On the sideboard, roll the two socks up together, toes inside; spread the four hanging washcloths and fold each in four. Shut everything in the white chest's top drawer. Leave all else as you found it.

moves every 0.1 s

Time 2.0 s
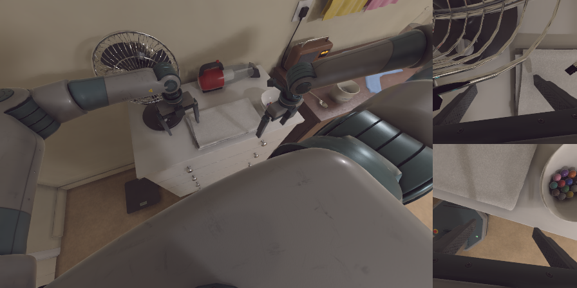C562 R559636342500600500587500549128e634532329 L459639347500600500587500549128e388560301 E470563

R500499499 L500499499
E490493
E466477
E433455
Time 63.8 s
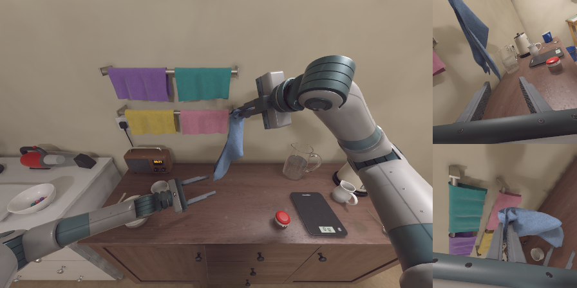C535 R519545367463551578522586454008e609563324 L493625355590509543537537415065e360607284 E500535

hold
hold
hold
hold
R500498499502498497500
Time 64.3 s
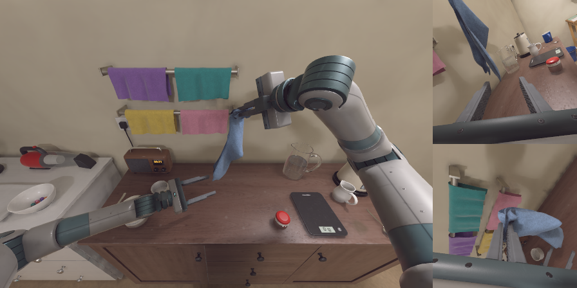C535 R519545367463551578522586455008e609563324 L493625355590509543537537415065e360607284 E500535

R500497498504495494500
R500496498506492489500
R499496498508490486500
R498495498509489483500
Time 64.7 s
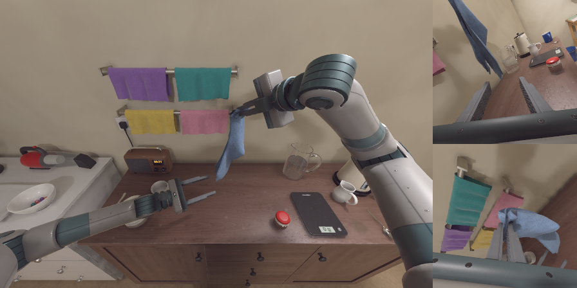C535 R519544367463550578539585464008e611561323 L493625355590509543537537415065e360607284 E500535

R498495498509489483500
R499495497509489483500
R499495497509489483500
R499495497509489482500
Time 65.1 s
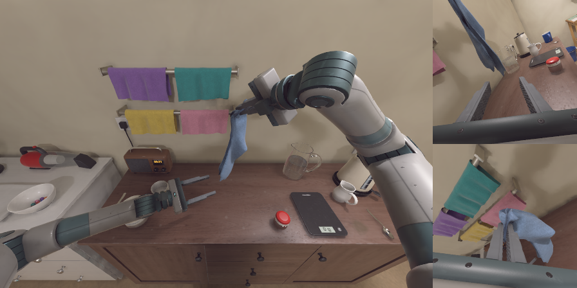C535 R518543367463550578561577480008e612557322 L493625355590509543537537415065e360607284 E500535

R499494498508488482500
R498495498508488482500
R498495498509488483500
R498495498509489483500
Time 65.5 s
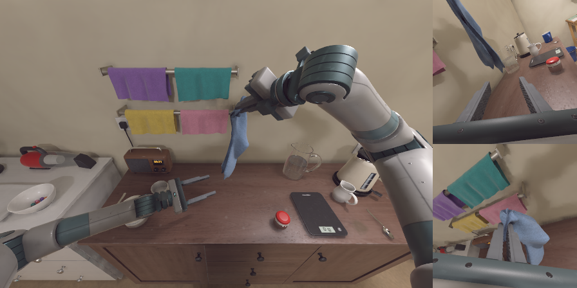C535 R517541367462550578578562498008e614552322 L493625355590509543537537415065e360607284 E500535

R499496497509489483500
R498496497509489483500
R498497497509488482500
R497497497509488482500
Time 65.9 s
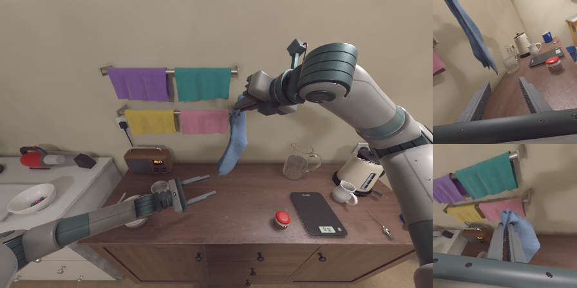C535 R516540366462550578589543515008e615548321 L493625355590509543537537415065e360607284 E500535

R496497496509489482500
R495499496508489483500
R494499496508489483500
R495499496508488482500
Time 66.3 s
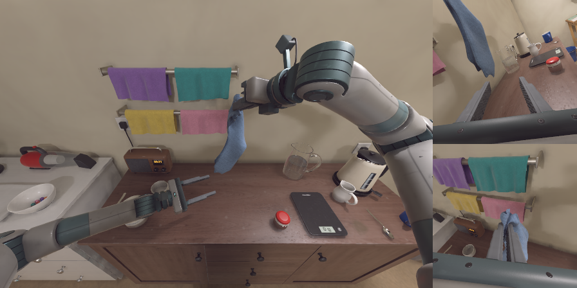C535 R514540365463550578593520531008e615545321 L493625355590509543537537415065e360607284 E500535

R495499496509488482500e501489498
R495499496509489482500e500489499
R495500495509489483500e501489498
R495500495509489483500e500492499
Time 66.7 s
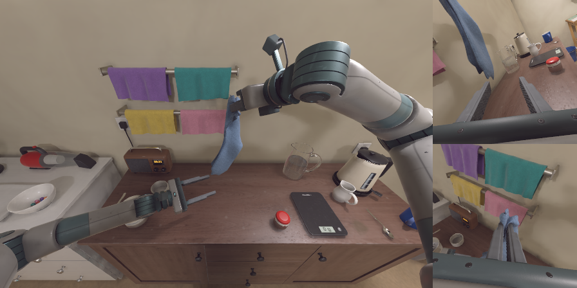C535 R512540364463550578589496545008e614540320 L493625355590509543537537415065e360607284 E500535

R495499496509488483500
R495500496508488482500
R495499496508489482500
R495499495509489482500
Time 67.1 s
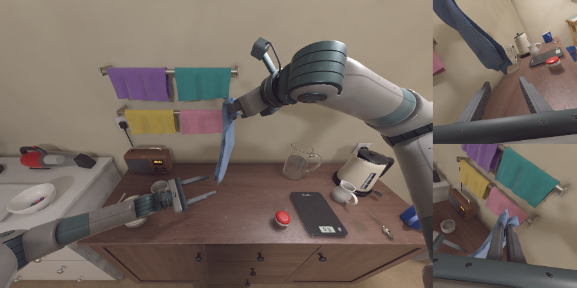C535 R510540363463551578578471556008e614536320 L493625355590509543537537415065e360607284 E500535

R494500495509489483500
R493501495509489483500
R493502495508489482500
R493503495508488482500
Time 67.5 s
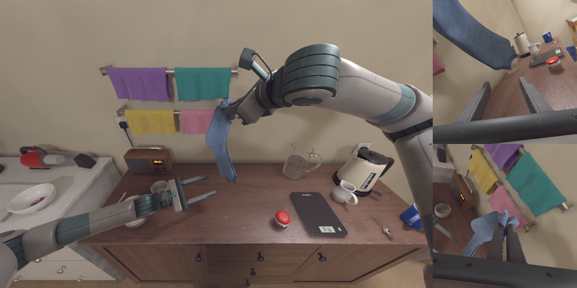C535 R508541362463551578561450561008e613533320 L493625355590509543537537415065e360607284 E500535

R492503494509488482500
R491504494509488483500
R491504494509489483500
R491504494508489483500
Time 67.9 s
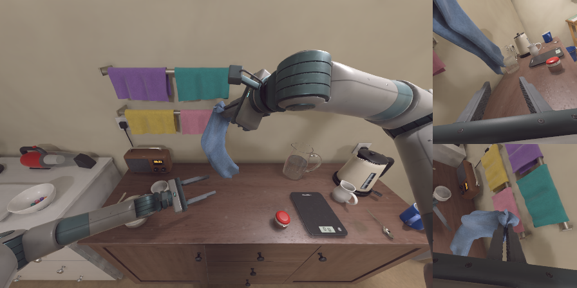C535 R504543361463550578538432562008e611530321 L493625355590509543537537415065e360607284 E500535

R491503494509489482500
R492504494509489482500
R492504494509488482500
R491504494508488483500e494490500
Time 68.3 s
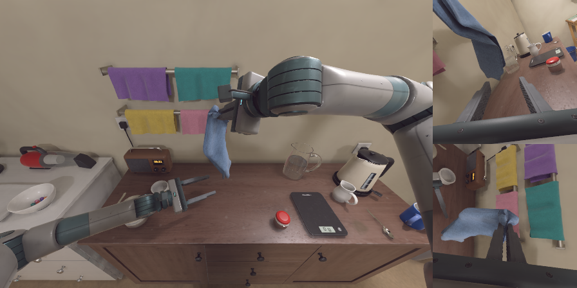C535 R501544359463550578513420558007e608526321 L493625355590509543537537415065e360607284 E500535

R491503494508489483500e494487500
R492503494509489483500
R492503494509489483500
R493503495507491486500
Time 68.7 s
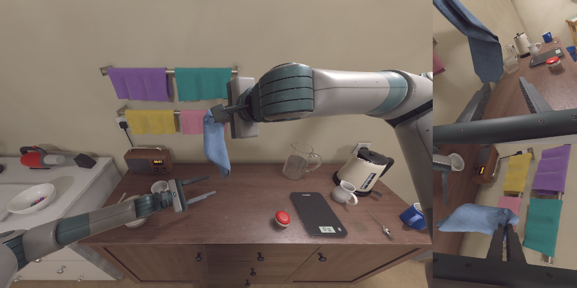C535 R498546358463550578487414549007e605522321 L493625355590509543537537415065e360607284 E500535

R495502496505493489500
R498501497
R500500498501498497500
hold
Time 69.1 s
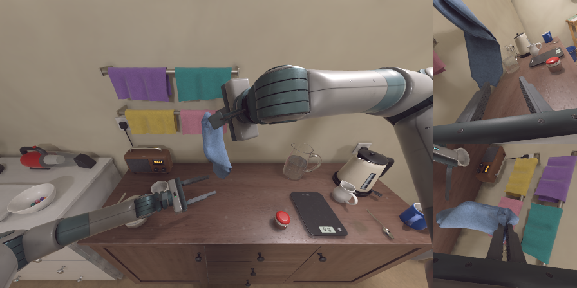C535 R497547357463551578478414546007e604520321 L493625355590509543537537415065e360607284 E500535

hold
hold
hold
hold
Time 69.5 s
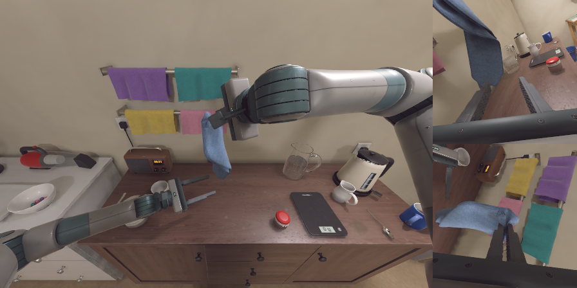C535 R497547357463551578478414546007e604520321 L493625355590509543537537415065e360607284 E500535

hold
hold
hold
hold
